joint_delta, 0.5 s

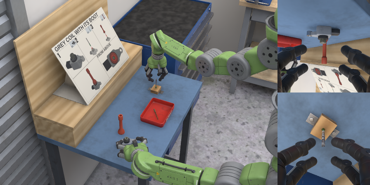R joints 36 44 8 39 145 98 92, 566 -579 82, 7 -16 -98, 92 38 0, 24, tips 18 -20 147, 18 20 146, -18 20 146, -18 -20 146. L joints -12 -10 52 42 74 -62 -148, 580 -83 94, 40 -77 -50, 89 46 0, 55, tips 19 35 147, 18 -36 146, -18 -35 146, -18 35 146. Torso joints 835. Camera 315 924 1241, 17 -75 -64, -98 -22 0

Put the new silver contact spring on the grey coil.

R500502498498501498501491t500505500i500496500m500496500r500504500 L500500500500500500500501t499500500i500499500m500499500r500501500
